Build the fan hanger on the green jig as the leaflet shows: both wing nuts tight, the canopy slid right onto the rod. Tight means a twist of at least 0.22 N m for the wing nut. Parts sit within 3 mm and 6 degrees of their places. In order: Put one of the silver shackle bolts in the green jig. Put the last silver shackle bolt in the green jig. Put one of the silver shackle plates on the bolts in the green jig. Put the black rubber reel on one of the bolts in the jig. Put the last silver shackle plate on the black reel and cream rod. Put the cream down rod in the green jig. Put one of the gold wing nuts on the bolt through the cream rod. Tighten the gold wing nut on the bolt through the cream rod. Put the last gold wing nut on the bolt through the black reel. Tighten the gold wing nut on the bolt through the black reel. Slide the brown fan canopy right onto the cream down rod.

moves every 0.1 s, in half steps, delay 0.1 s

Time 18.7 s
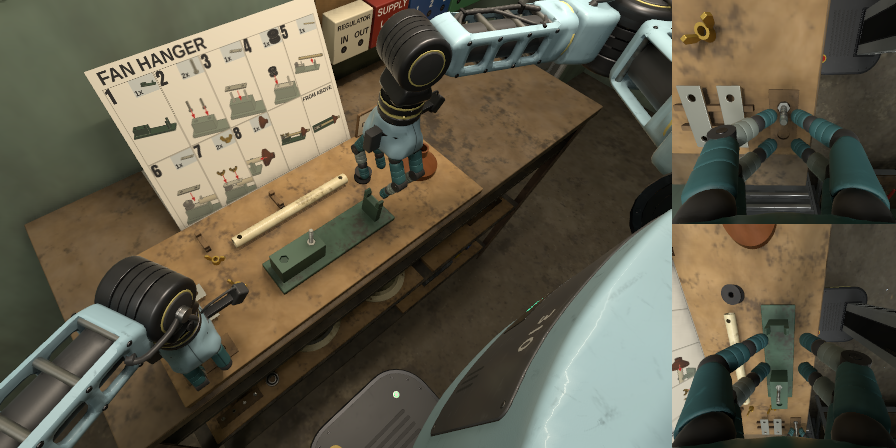C557 R526617344500600500563500422031t519476631i519524631m481524631r481476631e600564363 L460643279500600500563500422011t519513631i519486631m481485631r481515631e438569208

Lt500495500i500505500m500504500r500495500
Lt500495500i500505500m500506500r500494500
Lt500499500i500501500m500506500r500494500
Lt500500499m500505500r500495500
Lt500497499i500503499m500501500r500499500
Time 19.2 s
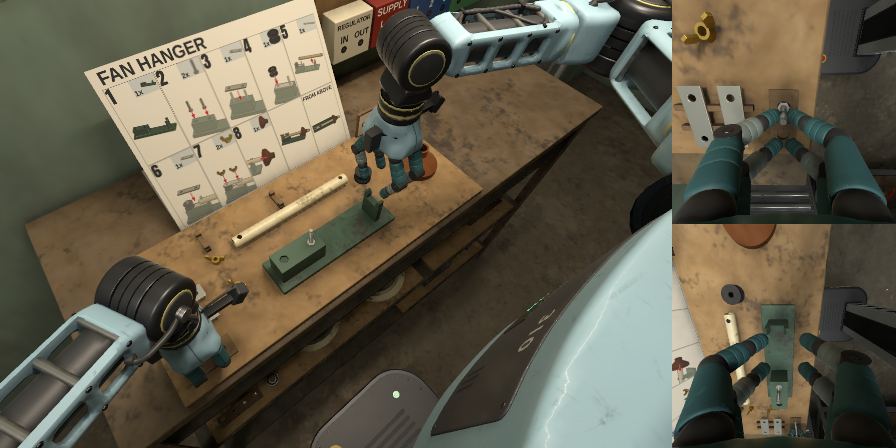C557 R526617344500600500563500422031t519476631i519524631m481524631r481476631e600564363 L460643279500600500563500422005t519510632i519489632m481492631r481508631e438569208

Lt500493498i500509497m500505497r500495497
Lt500491497i500513495m500509495r500490495
Lt500490496i500516493m500512494r500488494
hold
hold
L502494499
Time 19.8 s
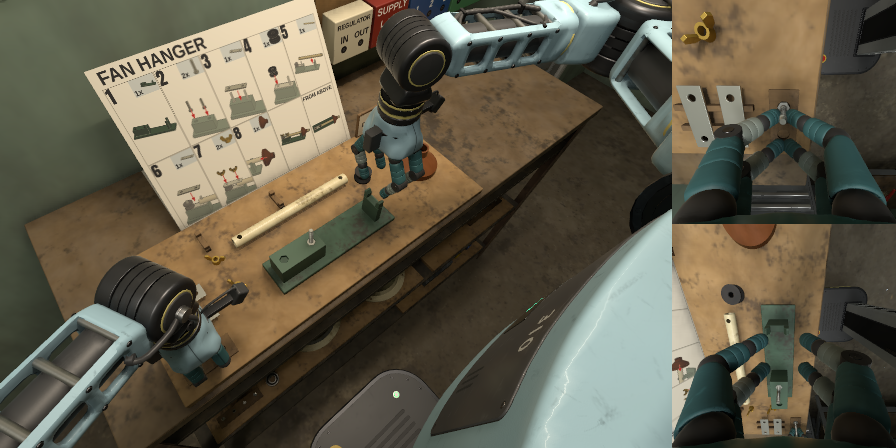C557 R526617344500600500563500422031t519476631i519524631m481524631r481476631e600564363 L460643279500600500563500422002t519508631i519490632m481494630r481506630e438569208

L502490499t500493497i500511495m500506497r500493497
L502482499t500496498i500508496m500503498r500497498e498488501
L502476499
L502472499i500508497
L505470504t500495498
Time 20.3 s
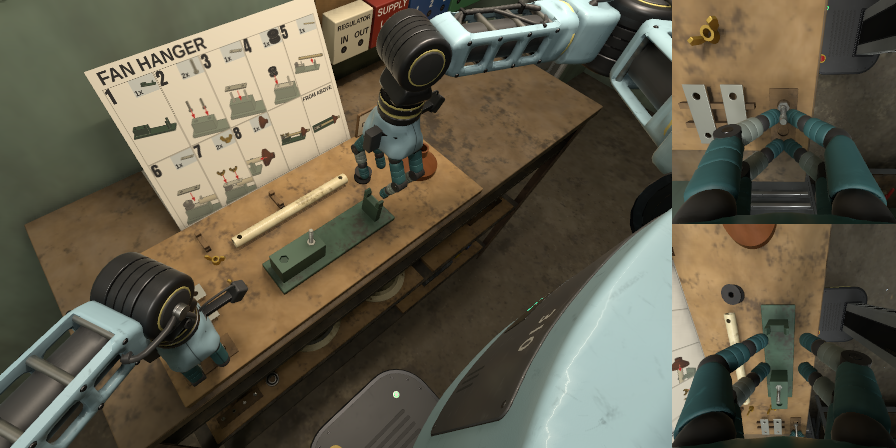C557 R526617344500600500563500422031t519476631i519524631m481524631r481476631e600564363 L460640279500600500563500422003t519509631i519490631m481494630r481506630e438568207

L513470518
L525472536
L540472562
L554470584
L565468599
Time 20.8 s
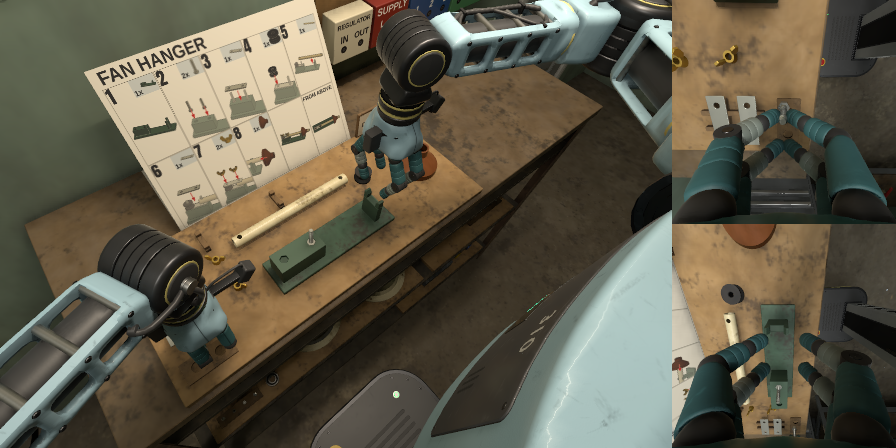C557 R526617344500600501563500422031t519476631i519524631m481524631r481476631e600563363 L464635287500600500563500422003t519509631i519489632m481494630r481507630e437567216

L569468605
L569470601i500509496m500504498r500495498
L561472592t500494498i500510496m500505498
L547478570502502499500t500493497i500511495m500506497r500493497
L535484549t500492497i500512495m500508497r500492497
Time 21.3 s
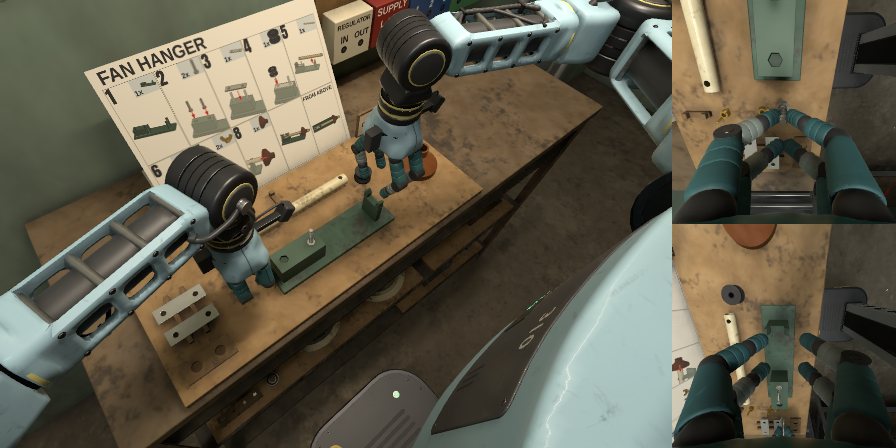C557 R526617345500600501563500422031t519476631i519524631m481524631r481476631e600563363 L476630306500600499563499422003t519509631i519490632m481494630r481506630e440568238

L521490527i500513494m500509496r500491496
Lt500494498i500509496m500505498r500495498
Lt500496499i500508497m500503499r500497499
Lt500495498
hold
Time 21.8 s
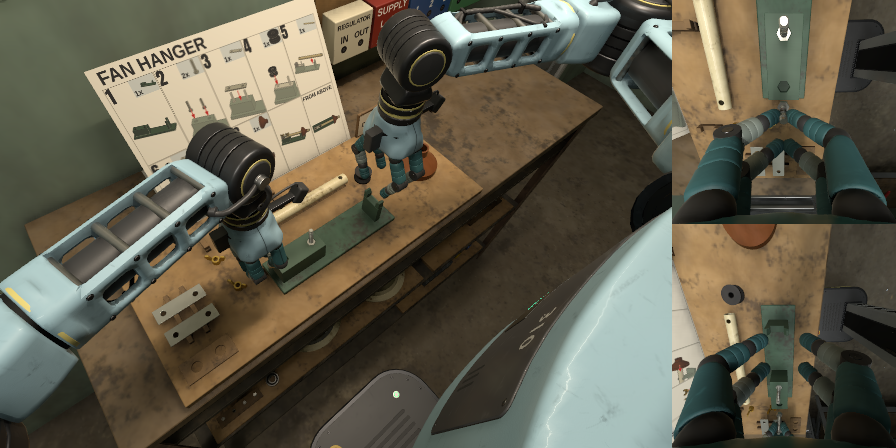C557 R526617344500600500563500422031t519476631i519524631m481524631r481476631e600563363 L478629309500600500562500422003t519509632i519490631m481493630r481506630e442568242

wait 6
L499500498
hold
hold
hold
L509500504
L518502510
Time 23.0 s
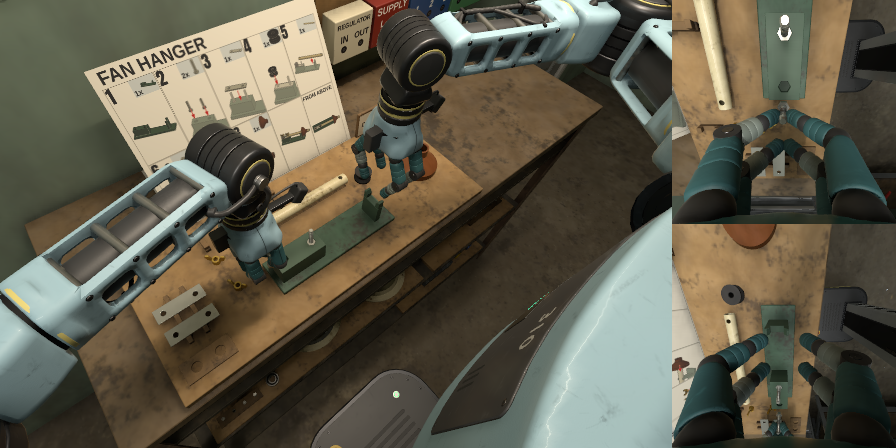C557 R526617344500600500563500422031t519476631i519524631m481524631r481476631e600563363 L478629310500600500562500422003t519509631i519489632m481493630r481506630e442568242

L527504517
L528504518
L522504512
L513506506
L506506501
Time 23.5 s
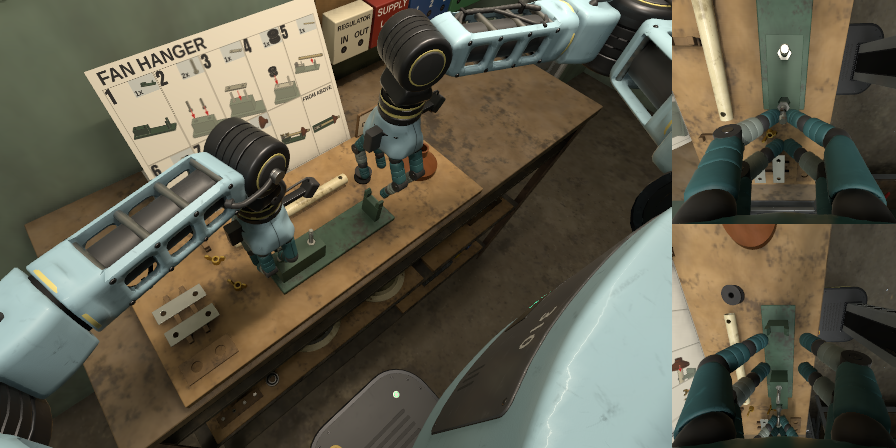C557 R526617345500600500563500422031t519476631i519524631m481524631r481476631e600563363 L482630313500600500562500422003t519509631i519489632m481493630r481506630e444569247

L502506499
hold
hold
hold
hold
